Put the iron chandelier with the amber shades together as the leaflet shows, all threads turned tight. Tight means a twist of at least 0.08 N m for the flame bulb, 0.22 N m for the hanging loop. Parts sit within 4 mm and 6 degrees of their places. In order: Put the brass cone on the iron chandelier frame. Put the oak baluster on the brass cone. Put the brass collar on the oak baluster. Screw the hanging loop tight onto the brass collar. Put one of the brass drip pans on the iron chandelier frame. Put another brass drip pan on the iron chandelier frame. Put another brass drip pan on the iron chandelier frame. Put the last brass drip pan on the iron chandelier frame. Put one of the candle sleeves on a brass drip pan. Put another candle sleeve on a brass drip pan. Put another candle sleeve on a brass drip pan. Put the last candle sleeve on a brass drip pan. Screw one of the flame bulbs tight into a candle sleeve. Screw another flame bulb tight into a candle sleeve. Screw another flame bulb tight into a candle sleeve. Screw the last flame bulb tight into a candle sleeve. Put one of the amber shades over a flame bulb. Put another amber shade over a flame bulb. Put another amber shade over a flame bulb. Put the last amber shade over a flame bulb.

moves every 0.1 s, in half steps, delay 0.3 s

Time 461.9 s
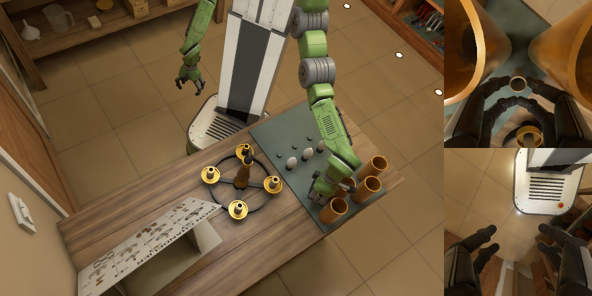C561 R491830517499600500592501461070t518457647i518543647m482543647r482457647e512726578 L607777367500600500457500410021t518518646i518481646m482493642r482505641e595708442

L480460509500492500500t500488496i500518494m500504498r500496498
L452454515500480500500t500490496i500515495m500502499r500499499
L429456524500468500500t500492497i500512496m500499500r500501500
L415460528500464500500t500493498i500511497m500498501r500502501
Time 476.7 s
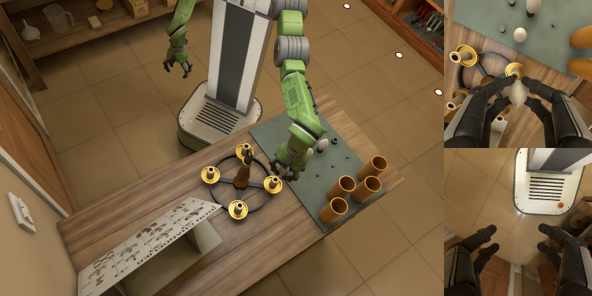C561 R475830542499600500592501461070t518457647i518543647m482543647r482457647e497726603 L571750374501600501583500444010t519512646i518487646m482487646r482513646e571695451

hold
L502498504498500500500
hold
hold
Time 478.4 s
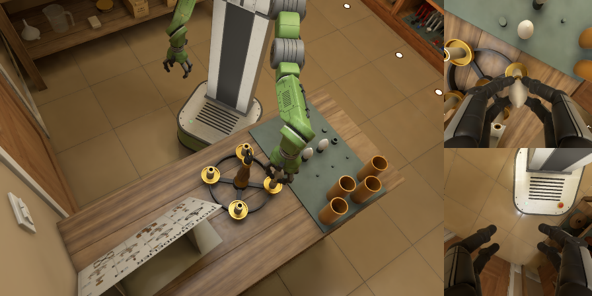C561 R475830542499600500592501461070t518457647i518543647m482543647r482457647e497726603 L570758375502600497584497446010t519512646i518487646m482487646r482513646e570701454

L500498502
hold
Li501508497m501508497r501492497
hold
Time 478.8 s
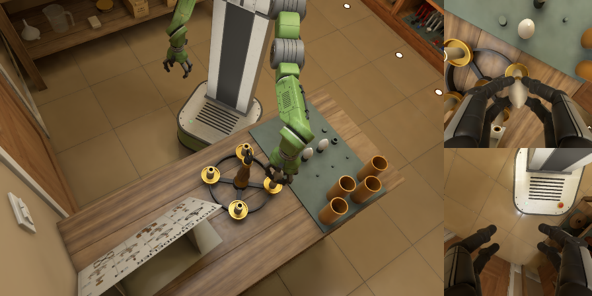C561 R475830542499600500592500461070t518457647i518543647m482543647r482457647e497726603 L570759375502600497584497446009t519512646i518487646m482487646r482513646e570701454

Li501509497m501508497r501492497
Li501509497m501508497r501492497
L500498502500504500500t499493497i501510497m501509497r501490497
L498498502500540500500t499491496i501512495m501512495r501488495
L500500502498580500500i501513495m501512495r501488495
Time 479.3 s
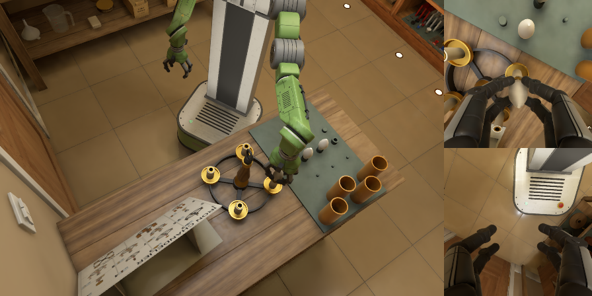C561 R475830542499600500592500461070t518457647i518543647m482543647r482457647e497726603 L570759375502600497584497446009t519512646i518487646m482487646r482513646e570701454

L500500502498600500500i501513495m501512495r501488495
L498500502500606500500i501513495m501512495r501488495
L498500502500606500500i501513495m501512495r501488495
L500498502500606500500i501512495m501512495r501488495
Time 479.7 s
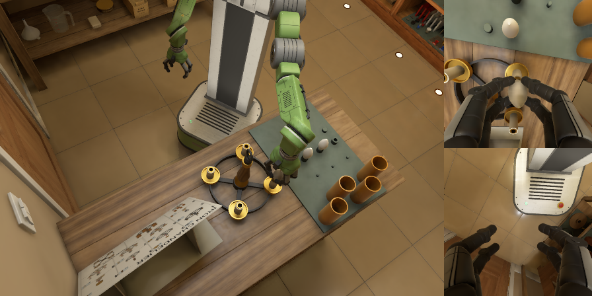C561 R475830542499600500592501461070t518457647i518543647m482543647r482457647e497726603 L570759375501600496557496418009t519512646i518487646m482487646r482512646e570701454

L500498502498606500500i501512495m501512495r501488495
L500500502498606500500i501512495m501512495r501488495
L500498502500606500500i501513495m501512495r501488495
L500498502500606500500i501512495m501512495r501488495
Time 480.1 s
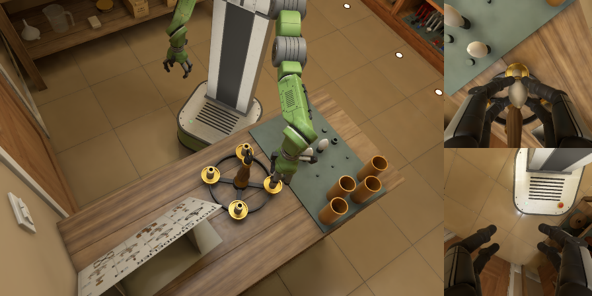C561 R475830542499600500592501461070t518457647i518543647m482543647r482457647e497726603 L570759375498600497482497402009t519512646i518487646m482487646r482512646e571699454

L500500502500606500500i501512495m501512495r501488495
L500500502498606500500i501512495m501512495r502488495
L498498502500604502500i502512495m502512495r502488495
L500498502500604500500i502512495m502512495r502488495
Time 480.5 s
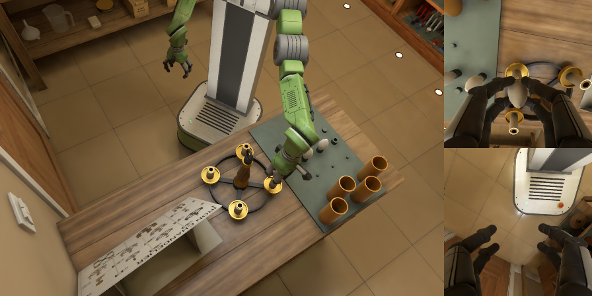C561 R475830542499600500592501461070t518457647i518543647m482543647r482457647e497726603 L570760375497600499417497444009t519512646i518487646m482487646r482512646e571696453

L500500502500606500500i502512495m502512495r502488495
L498498502500602500500t499493497i501510496m501510496r501491496
L498498502500568500500t500497499i500504499m500504499r500496499
L500498502500528500500t500501500i500499500m500499500r500501500
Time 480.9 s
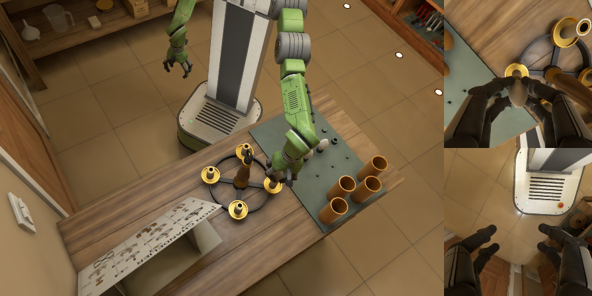C561 R475830542499600500592501461070t518457647i518543647m482543647r482457647e497726603 L570760375497600502402497519009t519512646i518487645m482488646r482512646e571692451

L500498504498506498500t500501500i500499500m500499500r500501500
L498498504494494496500t500502500i500498500m500498500r500501500
L498498502496458496500t500502500i500498500m500498500r500502500
L500498502498420498500t500506500i500495500m500495500r500506500
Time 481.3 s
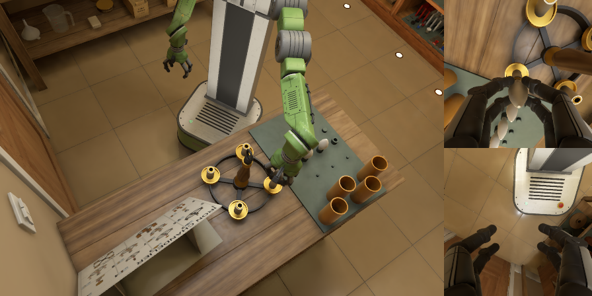C561 R475830542499600500592501461070t518457647i518543647m482543647r482457647e497726603 L570760375498600503418497557011t519513646i518486646m482487646r482514647e571689450

L500498502498400500500t500509500i500491500m500491500r500510500
L500498502500396500500i500491501m500491500r500509500
L500498502500398500500t500504500i500496501m500495500r500505500
L500496502500398500500m500499500r500501500
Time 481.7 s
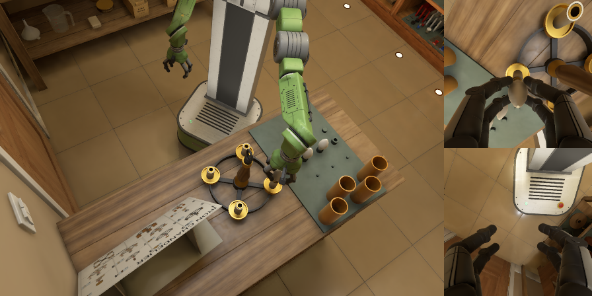C561 R475830542499600500592500461070t518457647i518543647m482543647r482457647e497726603 L570760375500600500402500520019t519518646i518483646m482483646r482517646e571692452

L498498504500396500500
L498498504500396500500r500499500
L498498502500396500500
L500498502500398500500
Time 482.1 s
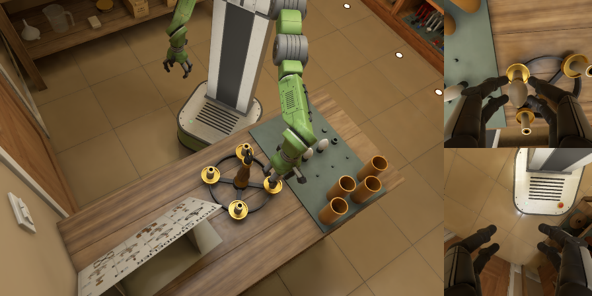C561 R475830542499600500592501461070t518457647i518543647m482543647r482457647e497726603 L570760375499600500416500446031t519523646i518477647m482476646r482524647e571695452

L500498502500398500500
L500498504500396500500
L500498502500396500500
L500498504500398500500
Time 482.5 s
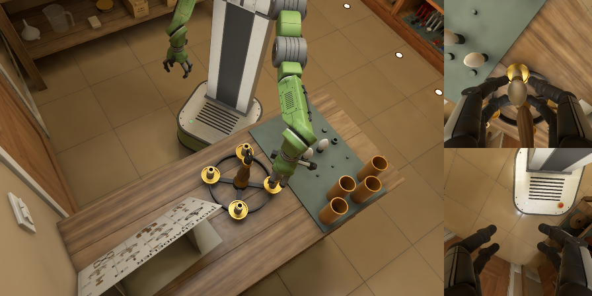C561 R475830542499600500592501461070t518457647i518543647m482543647r482457647e497726603 L570759375499600500477500403030t519523646i518477647m482477646r482523646e571698453

L500496502500398500500
L498498502500396500500
L498498502500396500500
L498498504500396500500
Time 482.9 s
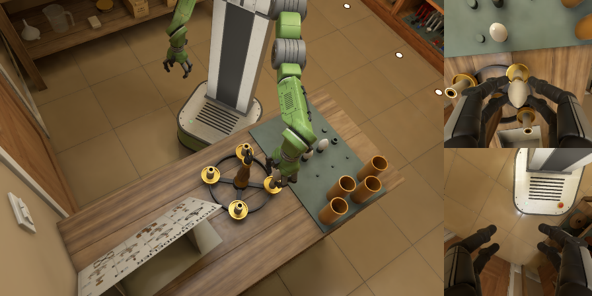C561 R475830542499600500592501461070t518457647i518543647m482543647r482457647e497726603 L570760375500600499551500414030t519523646i518477647m482477646r482523646e571700453

L500498502500398500500
L500498502500398500500
L500498502500396500500
L500498504500396500500
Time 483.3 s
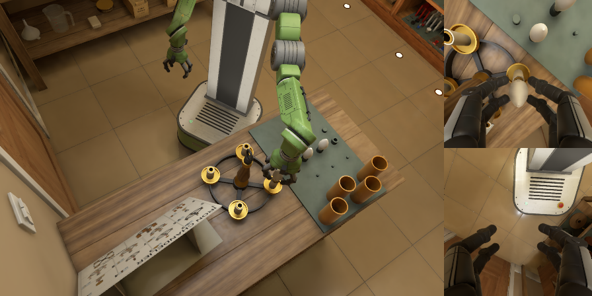C561 R475830542499600500592501461070t518457647i518543647m482543647r482457647e497726603 L570760375500600500597500475030t519523646i518477647m482477646r482523646e570702453

L500498502500398500500
L500498502500396500500
L500498502500396500500
L500498504500396500500
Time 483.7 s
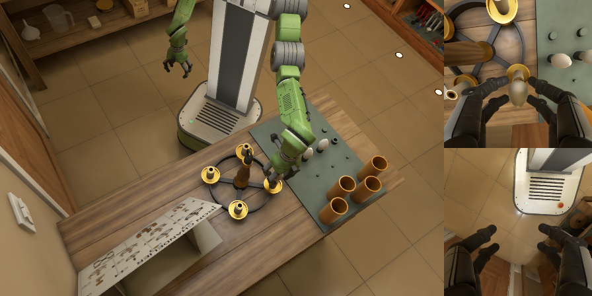C561 R475830542499600500592501461070t518457647i518543647m482543647r482457647e497726603 L570759375501600500587500549030t519523646i518477647m482477646r482523646e570703452

L500496502500398500500
L500498502500398500500t500499500i500502500m500501500r500498500
L500498504498396500500t500496500i500505500m500504500r500495500
L500498504498402500500i500505500
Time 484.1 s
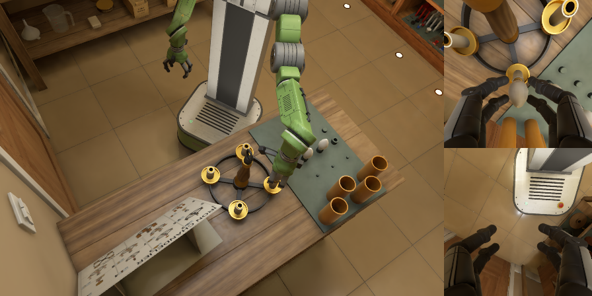C561 R475830542499600500592501461070t518457647i518543647m482543647r482457647e497726603 L570760375500600501528499596030t519523646i518477647m482477646r482523646e570703452

L498498502500436500500t500496500i500505500m500504500r500495500
L498498502500476500500t500496500i500505500m500504500r500495500
Lt500496500i500505500m500504500r500495500
L500498504500500500500t500496501i500505500m500504501r500495500
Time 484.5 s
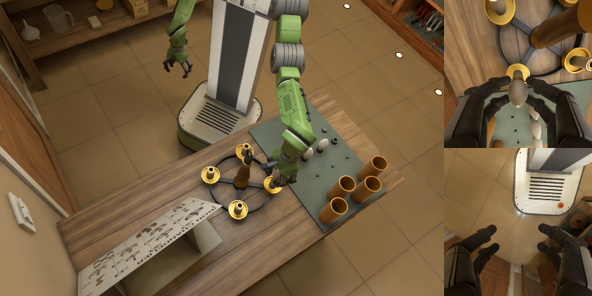C561 R475830542499600500592501461070t518457647i518543647m482543647r482457647e497726603 L570760375500600501457500590022t519520646i518481647m482480646r482519646e571704452

Lt500496501i500506500m500504501r500499500
L500498502t500496500i500501499m500505500
L500498502500506500500t500494499i500500499m500501499
L500498504500542500500t499496498i500507497m500506497r500492497
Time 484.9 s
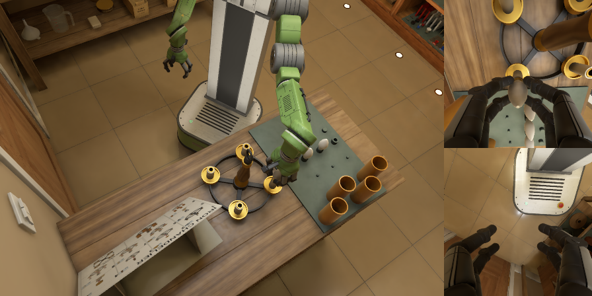C561 R475830542499600500592501461070t518457647i518543647m482543647r482457647e497726603 L570760375500600501453499588014t519515646i518485647m482483647r482515647e570704452

L500498502500582500500t499493497i500513495m500511496r500487495
L500498502498604500500t499491496i500518493m500515494r500483493
L500498502498610500500i500516494r500485494
L500496502500610500500t500491496
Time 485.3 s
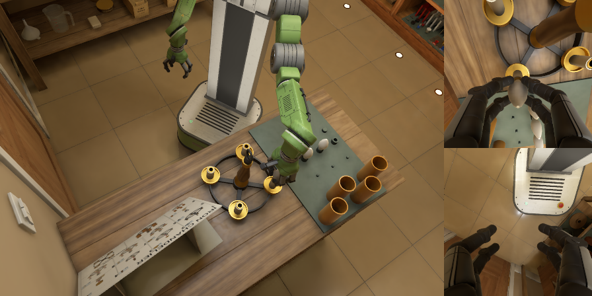C561 R475830542499600500592501461070t518457647i518543647m482543647r482457647e497726603 L570760375500600501473499596010t519512647i518486647m482486646r482514646e570704452

L500496502500608500500i500514494
L500496502500608500500
L500496502500610500500
L500496502500610500500
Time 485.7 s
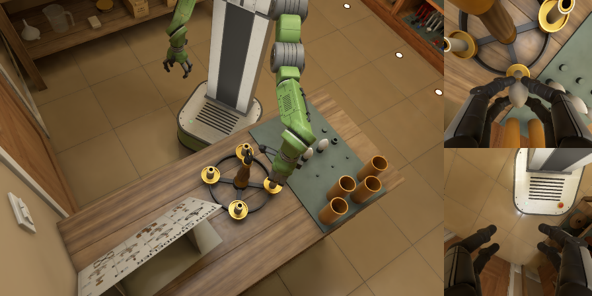C561 R475830542499600500592501461070t518457647i518543647m482543647r482457647e497726603 L570760375500600500551500586007t519512646i518488646m482487646r482513646e570703452

L500496502500610500500
L500496502500610500500
L500496502498610500500
L500496502498610500500
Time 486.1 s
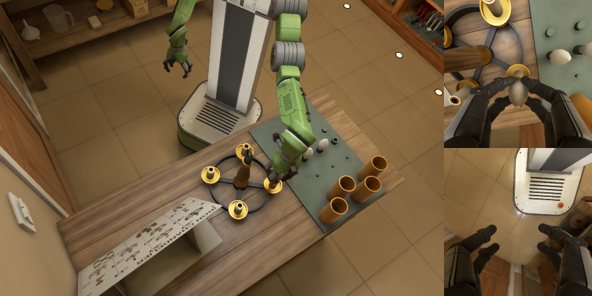C561 R475830542499600500592501461070t518457647i518543647m482543647r482457647e497726603 L570760375500600500598500522007t519512646i518488646m482487646r482513646e570702452

L500496502500610500500
L500498502500610500500
L500498502500608500500
L500496502498608500500
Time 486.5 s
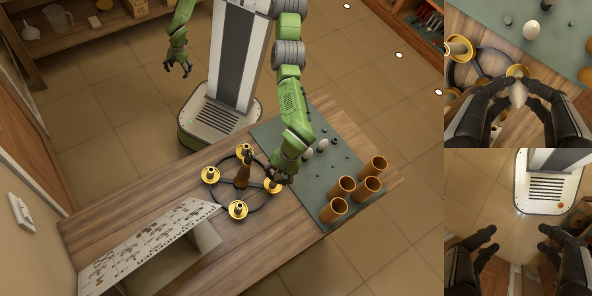C561 R475830542499600500592501461070t518457647i518543647m482543647r482457647e497726603 L570760375500600500582500443007t519512646i518488646m482487646r482513646e571702453

L500496502498610500500
Re500500500 L500496502500610500500e500482500
L500496502500610500500
L498496502498610500500
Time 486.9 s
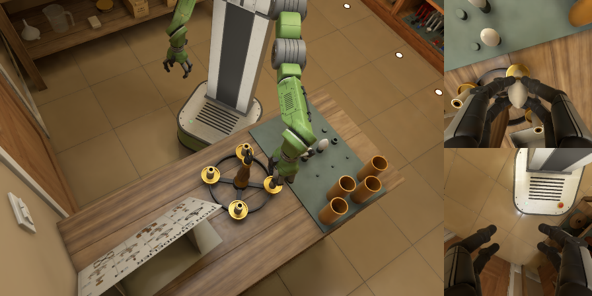C561 R475830542499600500592501461070t518457647i518543647m482543647r482457647e497726603 L570760375500600500516500401007t519511646i518488646m482487646r482513646e571700453

L498496502498608500500
L498496502500608500500
L498496502500610500500
L498496502500610500500
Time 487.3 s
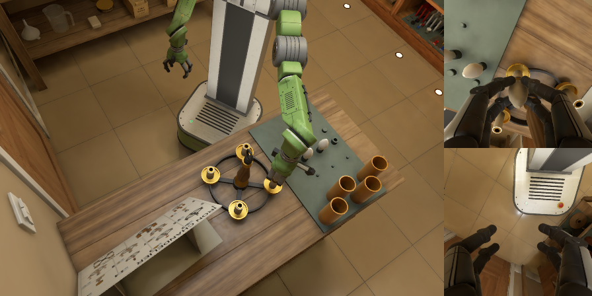C561 R475830542499600500592501461070t518457647i518543647m482543647r482457647e497726603 L570760375500600500438500421007t519511646i518488646m482487646r482513646e571697453

L498496502500610500500
L498496502500610500500
L500496502498604500500t499493497i500511496m500510496r500489496
L500496502500570500500t500497499i500504499m500504499r500496499
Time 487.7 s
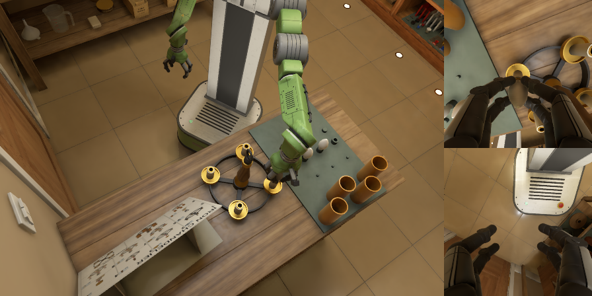C561 R475830542499600500592501461070t518457647i518543647m482543647r482457647e497726603 L570760375500600501400500491007t519511646i518488646m482487646r482513646e571694452

L500496502500528500500t500501500i500499500m500499500r500501500
Lt500501500i500499500m500499500
L498498504498494500500t500502500i500498500m500498500r500501500
L498498504498460500500t500502500i500498500m500498500r500502500
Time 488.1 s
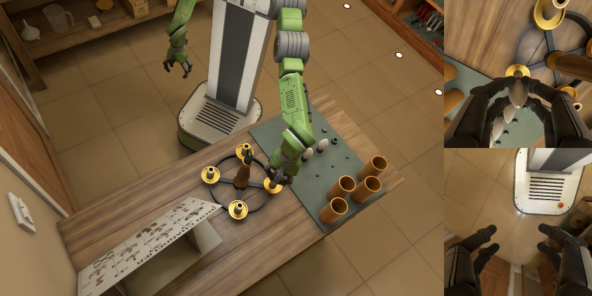C561 R475830542499600500592501461070t518457647i518543647m482543647r482457647e497726603 L570760375500600501414500550008t519512646i518488647m482487647r482514647e570692452

L500498502500420500500t500505500i500494500m500495500r500505500
L500498502500400500500t499509500i500490500m500491500r500510500
L500498504500396500500t499507500m500491500
L498498504500396500500i500495500m500496500r500504500
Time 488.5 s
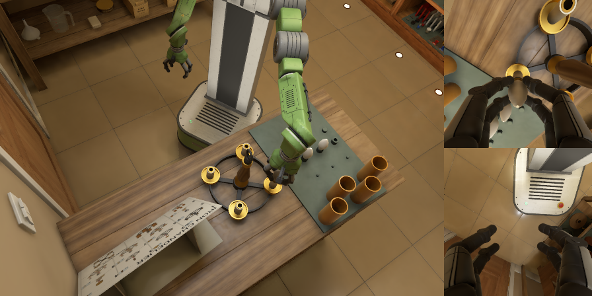C561 R475830542499600500592501461070t518457647i518543647m482543647r482457647e497726603 L570760375500600500405500532014t519515647i518485647m482484647r482516647e570693453

L500498504500398500500i500499500
L500498502500398500500r500499500
L500498502500396500500
L500498502500396500500
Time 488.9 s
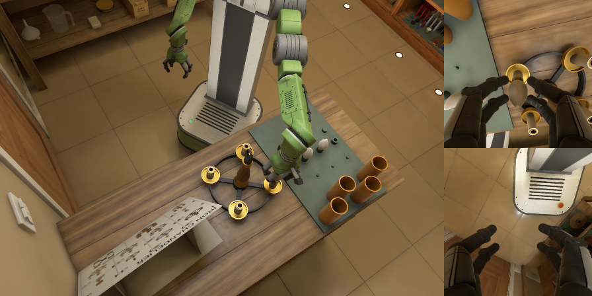C561 R475830542499600500592501461070t518457647i518543647m482543647r482457647e497726603 L570760375500600500410500457030t518522647i518476647m482476647r482524647e570695453

L500500504500398500500
L500498502500398500500
L498498502500396500500
L498498502500396500500
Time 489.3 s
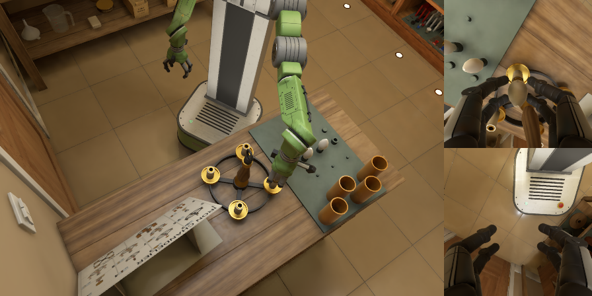C561 R475830542499600500592501461070t518457647i518543647m482543647r482457647e497726603 L570760375500600500456500410030t518522647i518477647m482477647r482523647e571698452

L500498504500396500500
L500496504500396500500
L500498502500398500500
L500498502500398500500
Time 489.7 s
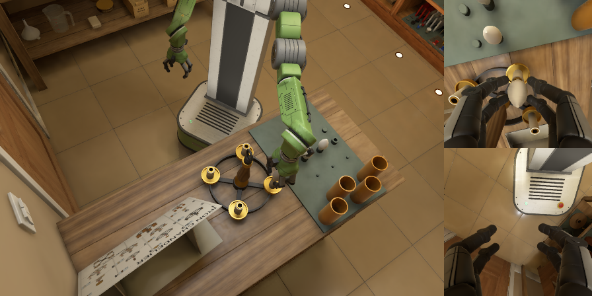C561 R475830542499600500592501461070t518457647i518543647m482543647r482457647e497726603 L570760375500600500541500409030t518522647i518477647m482477647r482523647e570700452

L500498502500396500500
L498498502500396500500
L498498504500398500500
L500498504500398500500
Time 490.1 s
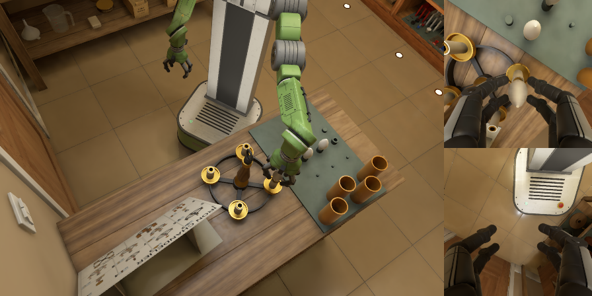C561 R475830542499600500592501461070t518457647i518543647m482543647r482457647e497726603 L570760375500600500593500463030t518522647i518477647m482477647r482523647e571701452

L500498502500396500500
L500496502500396500500
L500498504500398500500
L500498502500398500500
